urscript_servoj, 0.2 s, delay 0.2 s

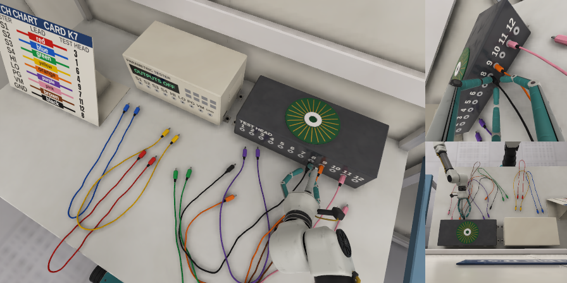R joints 115 77 -118 103 -134 31 55, 727 -421 51, 86 -1 -51, -51 1 -86, 22, tips 0 -17 200, 16 8 200, -15 9 200. Torso joints 261. Base. Camera 386 -288 724, 40 21 -89, 47 -88 0
servoj([2.0149, 1.3362, -2.0564, 1.7905, -2.3331, 0.5462, 0.9567])
rq_move(223)
set_thumb([0.000, -0.017, 0.200])
set_index([0.016, 0.008, 0.200])
set_middle([-0.015, 0.009, 0.200])
set_torso([0.261])
set_base([0.000, 0.000, 0.0000])

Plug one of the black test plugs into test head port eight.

servoj([2.0022, 1.3432, -2.0481, 1.8043, -2.3690, 0.5464, 0.9888])
rq_move(240)
set_thumb([0.000, -0.010, 0.200])
set_index([0.009, 0.006, 0.200])
set_middle([-0.009, 0.005, 0.200])
set_base([0.000, 0.000, -0.0003])
